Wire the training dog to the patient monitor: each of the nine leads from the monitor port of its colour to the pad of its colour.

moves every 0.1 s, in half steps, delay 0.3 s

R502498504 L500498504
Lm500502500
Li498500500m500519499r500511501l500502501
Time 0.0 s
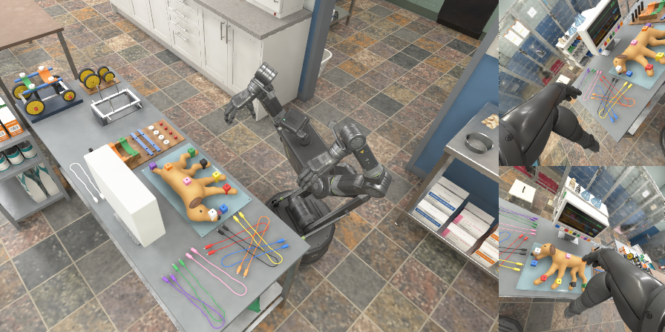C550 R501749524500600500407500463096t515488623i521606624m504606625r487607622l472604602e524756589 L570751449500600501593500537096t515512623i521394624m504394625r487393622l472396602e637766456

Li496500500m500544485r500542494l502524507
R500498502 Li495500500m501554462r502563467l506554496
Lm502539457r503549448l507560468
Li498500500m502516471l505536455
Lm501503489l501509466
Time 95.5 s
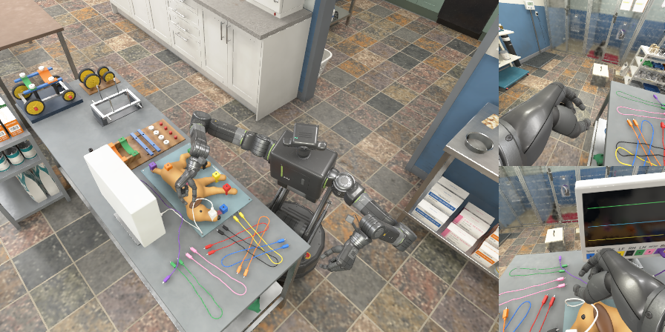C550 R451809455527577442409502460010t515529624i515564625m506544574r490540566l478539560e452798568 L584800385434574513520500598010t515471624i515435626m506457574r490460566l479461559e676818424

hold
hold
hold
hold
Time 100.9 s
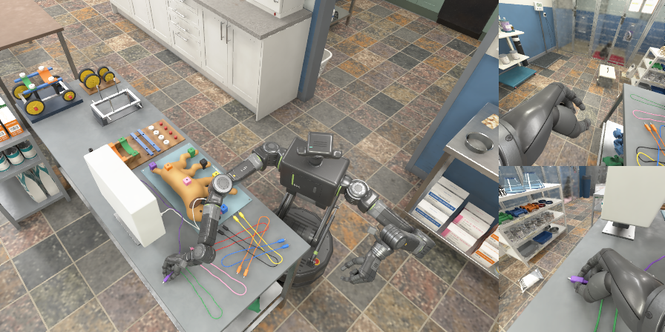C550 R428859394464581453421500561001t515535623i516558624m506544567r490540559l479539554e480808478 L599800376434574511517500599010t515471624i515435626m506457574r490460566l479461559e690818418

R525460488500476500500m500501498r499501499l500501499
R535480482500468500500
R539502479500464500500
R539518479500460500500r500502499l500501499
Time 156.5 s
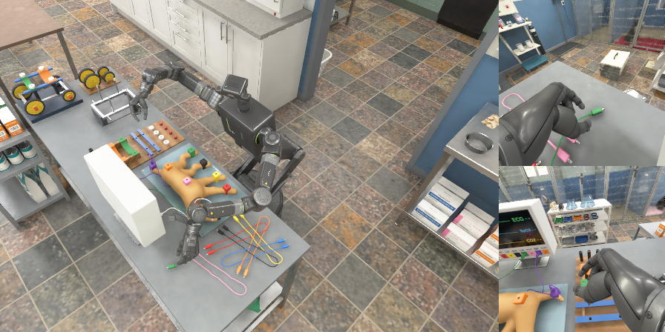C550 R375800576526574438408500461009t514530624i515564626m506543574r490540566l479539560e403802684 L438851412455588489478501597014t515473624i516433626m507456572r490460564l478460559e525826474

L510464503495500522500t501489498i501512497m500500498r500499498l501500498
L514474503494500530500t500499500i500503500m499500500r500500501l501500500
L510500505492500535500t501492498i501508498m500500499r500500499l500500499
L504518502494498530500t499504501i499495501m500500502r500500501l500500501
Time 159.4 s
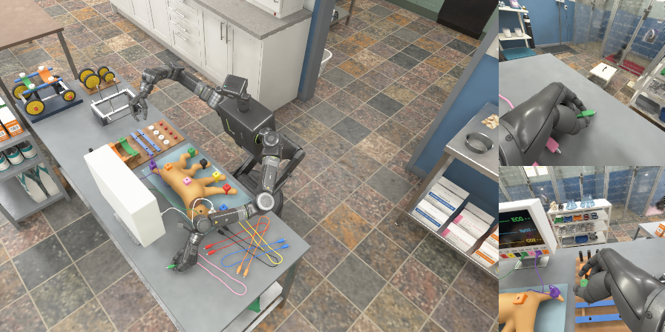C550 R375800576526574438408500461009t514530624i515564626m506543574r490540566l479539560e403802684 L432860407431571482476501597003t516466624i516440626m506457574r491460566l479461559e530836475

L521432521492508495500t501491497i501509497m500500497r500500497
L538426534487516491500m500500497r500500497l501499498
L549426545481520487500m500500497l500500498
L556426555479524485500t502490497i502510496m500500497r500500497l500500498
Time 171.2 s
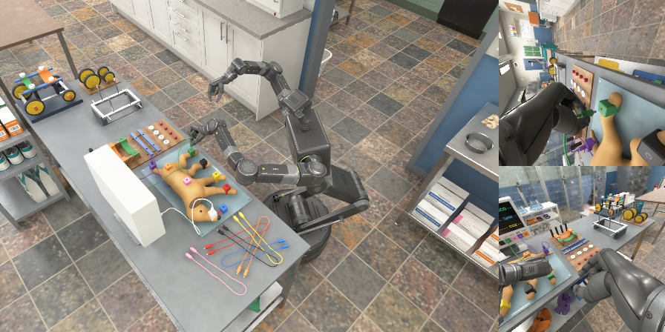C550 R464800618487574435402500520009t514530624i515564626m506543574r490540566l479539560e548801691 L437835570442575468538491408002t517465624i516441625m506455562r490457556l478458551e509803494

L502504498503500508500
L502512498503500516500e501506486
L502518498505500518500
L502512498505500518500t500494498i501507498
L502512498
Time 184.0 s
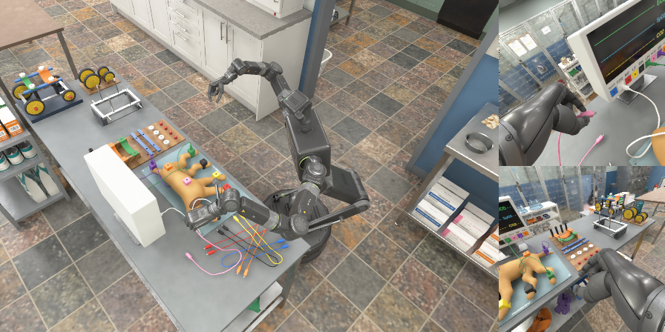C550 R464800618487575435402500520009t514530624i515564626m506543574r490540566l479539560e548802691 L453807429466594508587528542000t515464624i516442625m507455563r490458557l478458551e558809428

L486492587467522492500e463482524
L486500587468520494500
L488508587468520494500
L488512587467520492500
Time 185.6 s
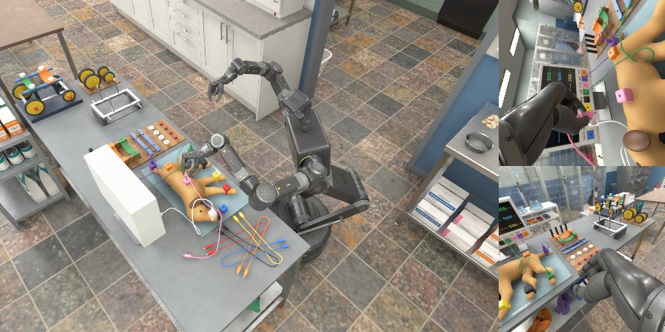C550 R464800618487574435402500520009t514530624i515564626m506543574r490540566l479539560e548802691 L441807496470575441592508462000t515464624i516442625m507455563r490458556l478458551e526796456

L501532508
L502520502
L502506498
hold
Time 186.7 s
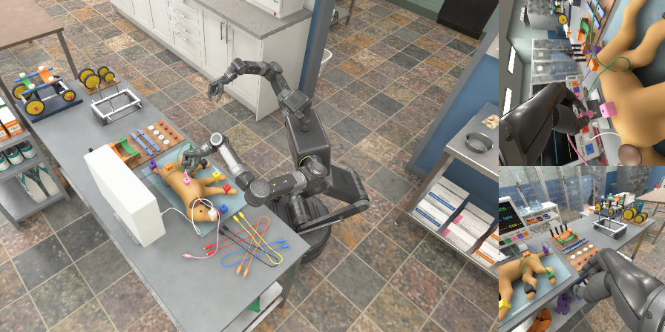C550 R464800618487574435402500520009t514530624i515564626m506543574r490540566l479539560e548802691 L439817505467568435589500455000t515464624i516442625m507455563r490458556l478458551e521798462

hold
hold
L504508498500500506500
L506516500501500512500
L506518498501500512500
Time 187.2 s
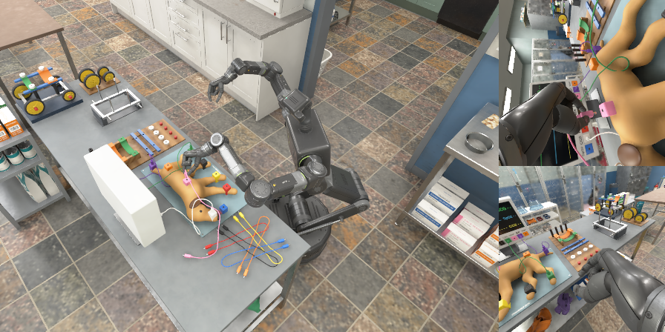C550 R464800618487574435402500520009t514530624i515564626m506543574r490540566l479539560e548802691 L439817505467568435589500455000t515464624i516442625m507455563r490458556l478458551e521798462

L504512498
L502512498
L502510500
L502510498
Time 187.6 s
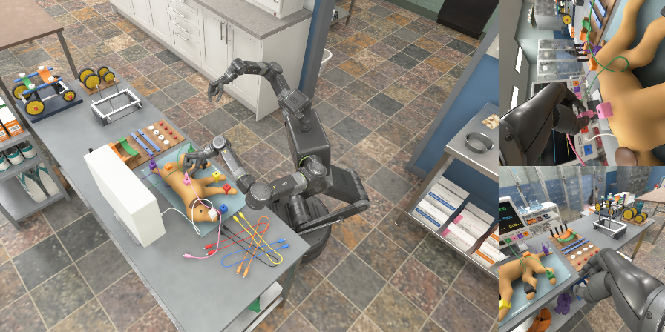C550 R464800618487574435402500520009t514530624i515564626m506543574r490540566l479539560e548802691 L440820504462566435589506455000t515464624i516442625m507455563r490458556l478458551e522800460

L504510496
hold
L502508494500500498500
hold
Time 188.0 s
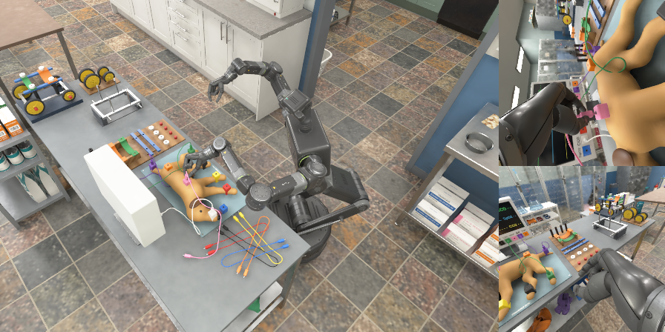C550 R464800618487574435402500520009t514530624i515564626m506543574r490540566l479539560e548802691 L440822505462566435589506454000t515464624i516442625m507455563r490458556l478458551e522802459

hold
L502510494
L502512494
hold
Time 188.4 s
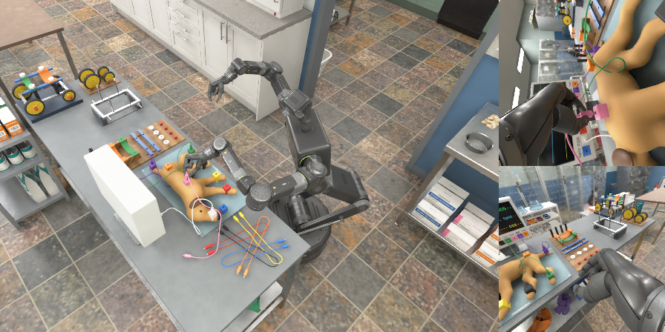C550 R464800618487574435402500520009t514530624i515564626m506543574r490540566l479539560e548801691 L440822505462566435589507454000t514463624i516442625m507455563r490458556l478458551e522802459

hold
L499512492
hold
hold
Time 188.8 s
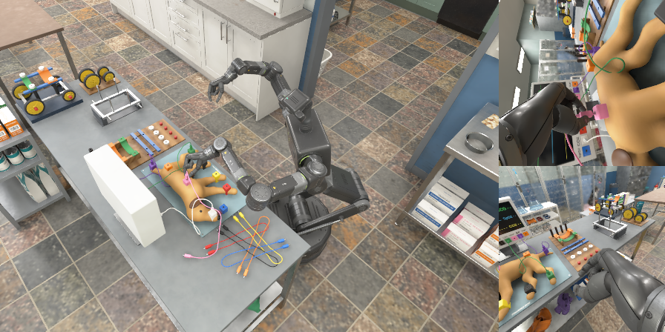C550 R464800618487574434402500520009t514530624i515564626m506543574r490540566l479539560e548801691 L440822505461566435589507454000t514463623i516442625m507455563r490458556l478458551e522802459

hold
hold
L502502496t506475489i505525488r500499500
L502500498
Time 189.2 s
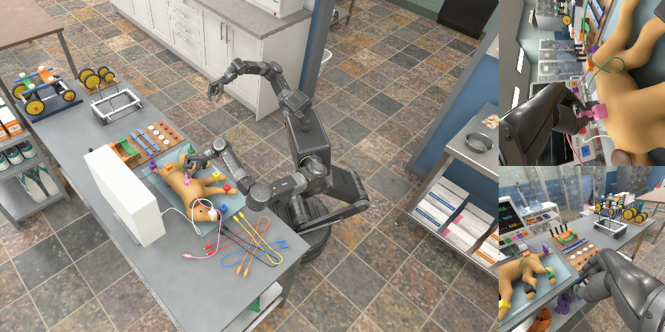C550 R464800618487574435402500520009t514530624i515564626m506543574r490540566l479539560e548801691 L440823505462566435589507454000t514463623i516442625m507455563r490458556l478458551e522802459

L502502498i505526488
L502506498
L504510496
L504514494
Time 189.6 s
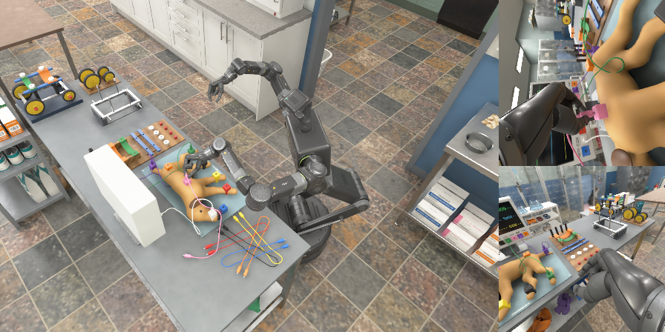C550 R464800618487574435402500520009t514530624i515564626m506543574r490540566l479539560e548801691 L440823505462566435589506454000t515464624i516442625m507455563r490457556l478458551e522802459

L503516492
L503518492
L503518490
L503518490
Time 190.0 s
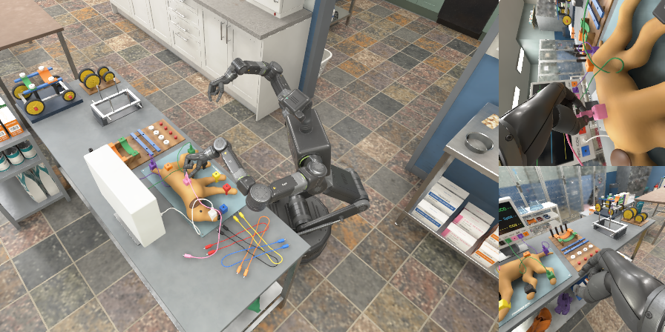C550 R465800618486574434402500520009t514530624i515564626m506543574r490540566l479539560e548801691 L440823505462566435589507454000t515463623i516442625m507455563r490457556l478458551e522803459

L501518490
L501514490
L501514492
L502514496
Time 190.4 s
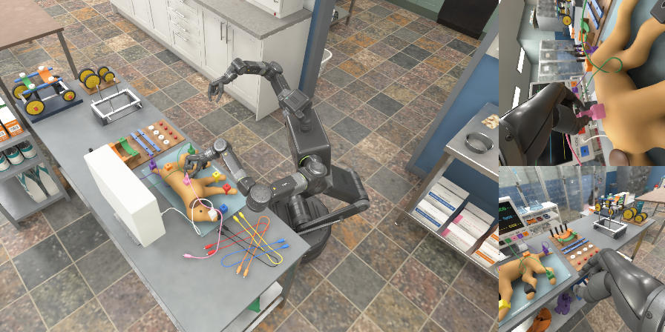C550 R464800618487574435402500520009t514530624i515564626m506543574r490540566l479539560e548801691 L440824505461566436588507454000t515463623i516441625m507455563r490457556l478458551e522803459

hold
L504512496
hold
L504512494
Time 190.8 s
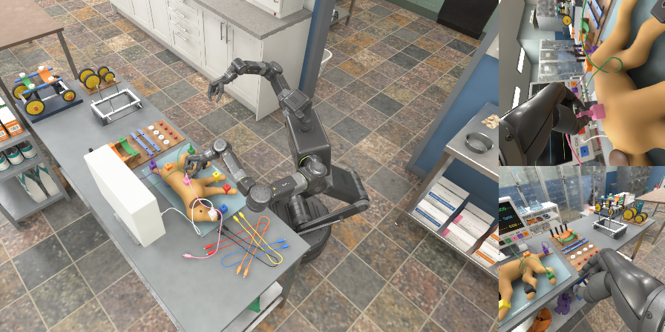C550 R464800618487574435402500520009t514530624i515564626m506543574r490540566l479539560e548801691 L440824505461566435589507454000t514463623i516441625m507455563r490457556l478458551e522803459

L503512492
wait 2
L502504496t507476490
L502498498
L502496498
L502496498
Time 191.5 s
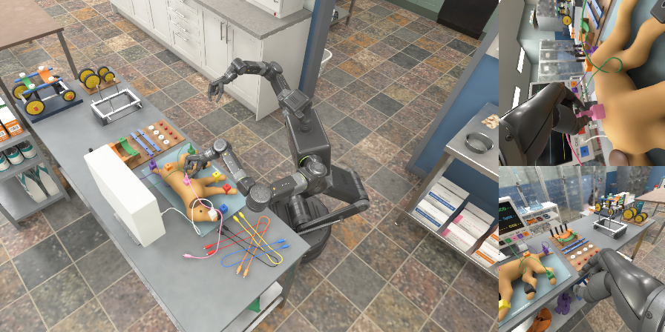C550 R464800618487574434402500520009t514530624i515564626m506543574r490540566l479539560e548801691 L440824505461566435589507454000t514463623i516441625m507455563r490457556l478458551e522803459

hold
hold
Lt502487496i502514495
L504494502t499500500i499500500
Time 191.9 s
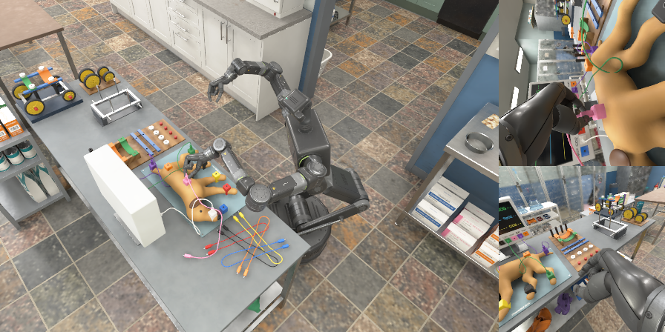C550 R464800618487574435402500520009t514530624i515564626m506543574r490540566l479539560e548802691 L440824505462566435589506454000t516463624i516442625m507455563r490457556l478458551e522803459

L513468517504496502500t500501500i500499500e495478514
L520440533508492505500t500501500i500499500e492466525
L520424531517486509500t500501500i500499500e492464527
L512434507525480510500t500505500i500496500m500502503r500502503l500501503
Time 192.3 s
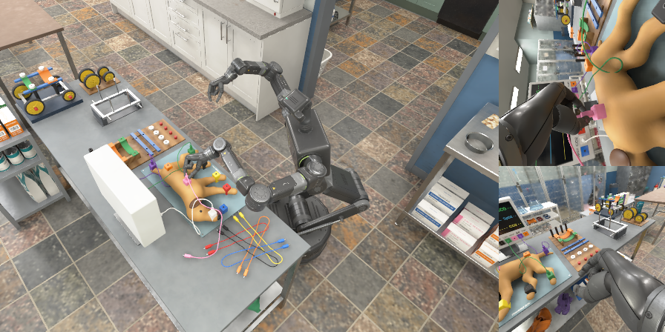C550 R464800618487574435402500520009t514530624i515564626m506543574r490540566l479539560e548802691 L440824505463566435589506455002t515465624i516440626m507455563r490457556l478458551e522803459

L508456473529476512500m500503505r500501503
L509480447529476514500t500504500m499501507r500502507l501502506
L512498435529476514500i499498500r500501505l500501503
L512506433529476514500m500500503r500500503
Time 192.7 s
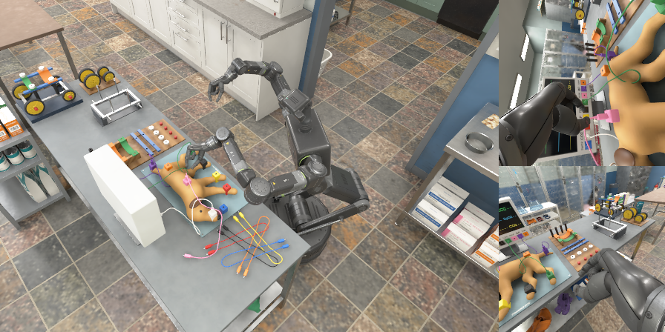C550 R465800619486574434402500520009t514530624i515564626m506543574r490540566l479539560e548802691 L443810510465572440592517466005t515468624i516438625m507457565r490458558l478459552e521797463

L512514435529476514500m500500502r500500502l500500502
L512516437527476514500m500500502r500500502e529522458
L512518435527476514500m500500502
L512520437529476514500r500500501l501500501
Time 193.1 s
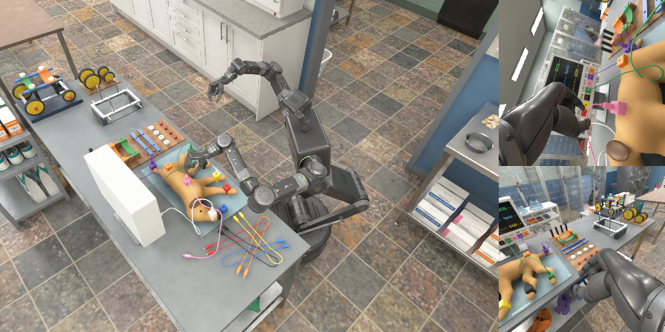C550 R464800618487574435402500520009t514530624i515564626m506543574r490540566l479539560e548802691 L445811498467580450594531486009t515470624i515435625m506458571r490459563l478460556e525800456

L512522437529478512500m500499502r500501501l501500501
L512522437529478512500
L512522437529476514500l500501501
L514522437529476514500
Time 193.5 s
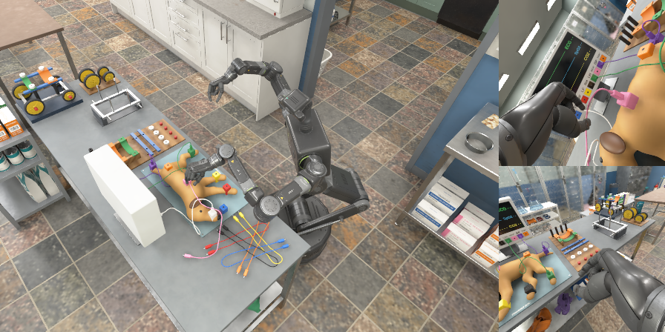C550 R464800618487574435402500520009t514530624i515564626m506543574r490540566l479539560e548801691 L447815486466586461591540509009t515471624i515435625m507458573r490459565l479460558e531806447

L514522439529476514500
L512522439527476514500e536520472
L512522439529476514500
L512522437529476512500
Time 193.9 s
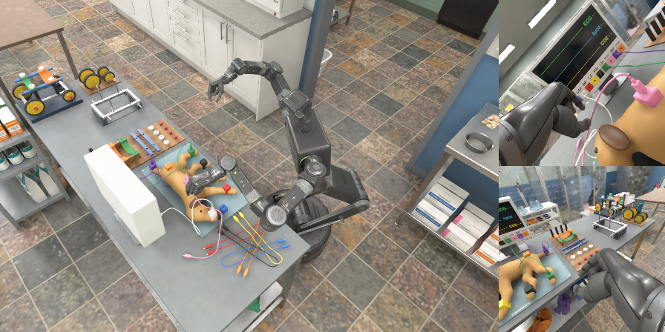C550 R464800618487574435402500520009t514530624i515564626m506543574r490540566l479539560e548801691 L449820474463589473584544532010t515471624i515435625m506457574r490460566l478461559e538812440

L514522439529476512500
L514522437529476514500
L514524437529476514500
L512522437527476514500
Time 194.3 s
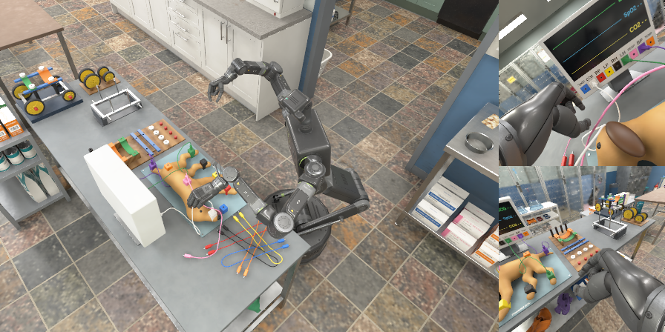C550 R464800618487574435402500520009t514530624i515564626m506543574r490540566l479539560e548802691 L451824464459590483574544551010t515471624i515435625m506457574r490460566l478461559e546817434

L512522439527476514500
L512524441529476514500e537508484
L514526439529476514500
L514526441529476512500
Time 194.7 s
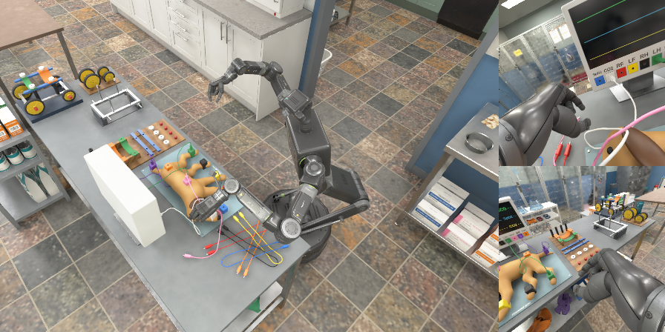C550 R464800618487574435402500520009t514530624i515564626m506543574r490540566l479539560e548802691 L453829450451587494558537573010t515471624i515435625m506457574r490460566l478461559e554821430

L514526441529476514500
L512526443529478514500
L510528441529476514500
L510530443527476512500
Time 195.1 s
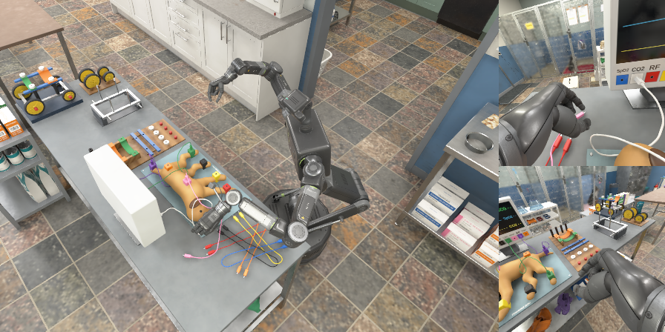C550 R464800618487574435402500520009t514530624i515564626m506543574r490540566l479539560e548802691 L455835438444583503541525588010t515471624i515435625m506457574r490460566l478461559e561823427

L509534447527476512500
L505540452527478512500
L500542464519486509500
L496540476508494505500
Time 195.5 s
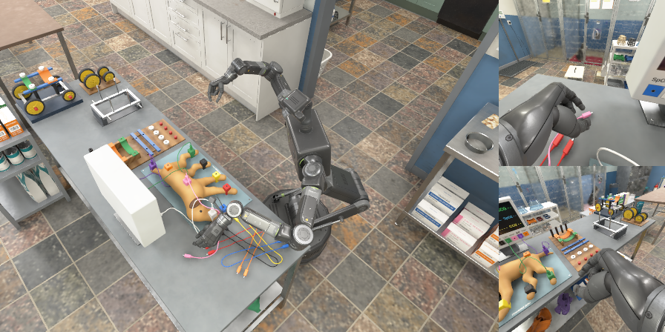C550 R464800618487574435402500520009t514530624i515564626m506543574r490540566l479539560e548802691 L456841427435576508524510597010t515471624i515435625m506457574r490460566l478461559e567825425

L495530490e500502500
L496518498
L498506502
hold
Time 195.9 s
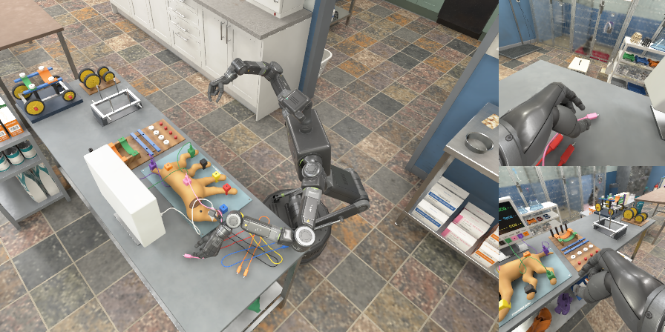C550 R464800618487574435402500520009t514530624i515564626m506543574r490540566l479539560e548802691 L456849420430571511515500599010t515471624i515435625m506457574r490460566l478461559e570827425

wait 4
L500496502
hold
hold
L502498502
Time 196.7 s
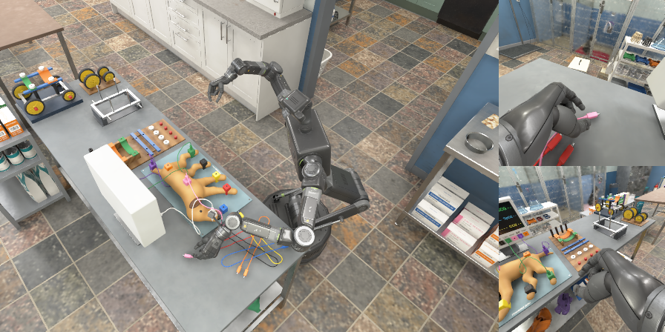C550 R464800618487574435402500520009t514530624i515564626m506543574r490540566l479539560e548802691 L455851420430571511515500599010t515471624i515435625m506457574r490460566l478461559e570827425

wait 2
L480516495
L459532491
L461540490
L482532495
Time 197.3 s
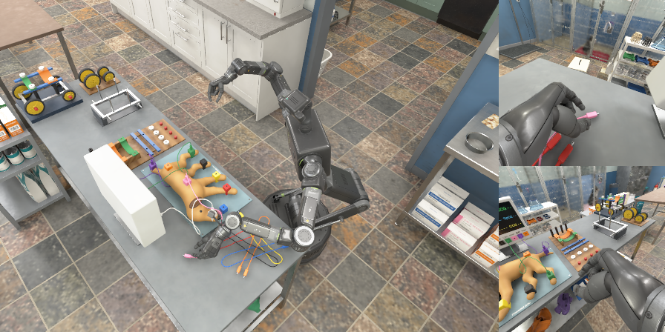C550 R464800618487574435402500520009t514530624i515564626m506543574r490540566l479539560e548802691 L455851421430571511515500599010t515471624i515435625m506457574r490460566l478461559e570827425

L498520498
L504510500
L502504500
hold
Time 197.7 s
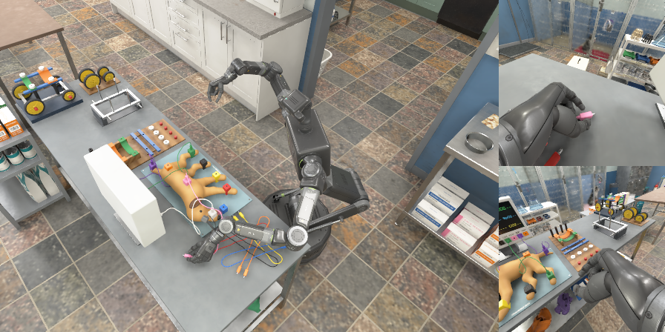C550 R464800618487574435402500520009t514530624i515564626m506543574r490540566l479539560e548802691 L448859419430571511515500599010t515471624i515435625m506457574r490460566l478461559e564831428

hold
hold
hold
Lt500496500i501505500
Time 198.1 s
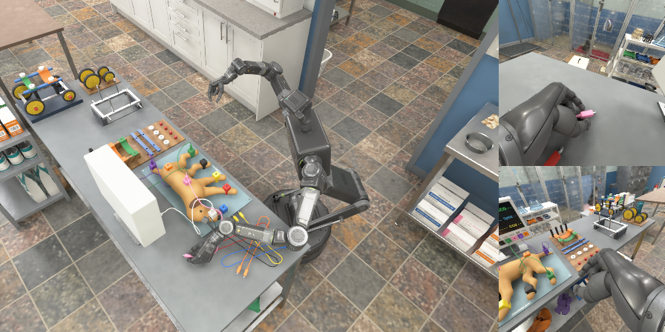C550 R464800618487574435402500520009t514530624i515564626m506543574r490540566l479539560e548802691 L448860419430571511515500599010t515471624i515435625m506457574r490460566l478461559e564831428

L502498500
Li500505500
Lt499497500i500505500
Lt499497500i500505500
L502496500t499500500i500502500
L502480502t501491497i502510496m500500499r500500499l501499499
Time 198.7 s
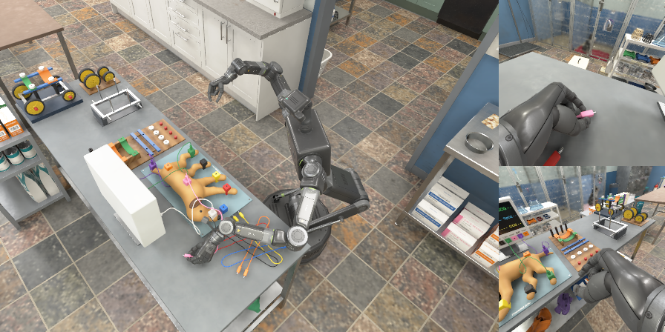C550 R464800618487574435402500520009t514530624i515564626m506543574r490540566l479539560e548802691 L448860419430571511515500599004t516467624i516440625m506457574r490460566l478461559e564831428

L502460502500498500500t502481493i504519492m500500497r500500497l501500497
L504434504502496500500t502482493i503516493l501500497
L506418504504492500500t501490497i500509497m500500497r500500497l501500497
L504400506506488500500i500509496m500500497r500500497l501499497e478470503
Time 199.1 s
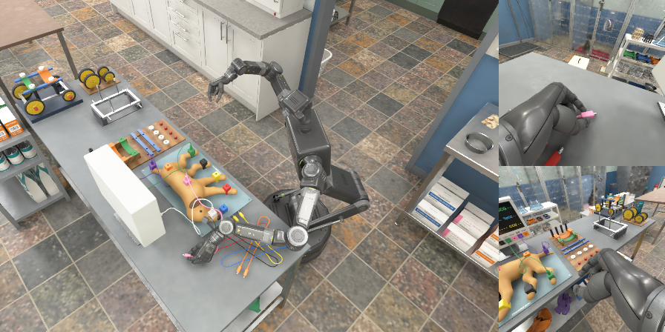C550 R464800618487574435402500520009t514530624i515564626m506543574r490540566l479539560e548802691 L448859419430571511515500599002t515467624i516443626m506457574r490460566l479461559e564831428

L504390506508484499500t502491497m500500497r500500497e468464506
L504386506508480499500m500500497r500500497l500500498e463462510
L506386506508480501500m500500497r500499497l500500498
L505386510508482501500
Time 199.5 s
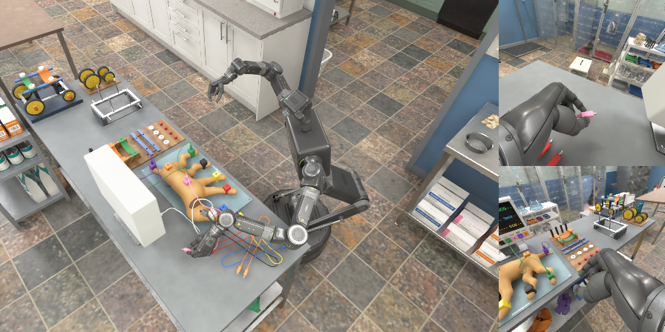C550 R464800618487574435402500520009t514530624i515564626m506543574r490540566l479539560e548802691 L449844420430571509510498599001t515466624i516442625m507456570r490460562l479461555e562827428

L505394510508482499500t502490497m500500497r500499498l500499498
L503430508506488500500
hold
L502496500m500499498r499499499l500499499
